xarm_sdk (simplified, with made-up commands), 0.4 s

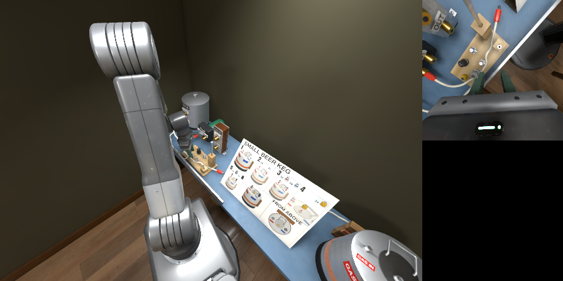R 404 -188 909, -7 -13 -99, -84 54 -1, 36. Base. Camera -98 -39 1528, 61 -34 -71, -48 -88 0
arm.set_servo_cartesian([404.4, -188.5, 909.2, -179.5, -8.5, -122.8])
arm.set_gripper_position(279)
base.move(0.0, 0.0, 0.0)

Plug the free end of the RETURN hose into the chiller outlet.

arm.set_servo_cartesian([318.3, -219.6, 877.9, -179.3, -7.4, -133.5])
base.move(0.0, -0.2, 0.0)
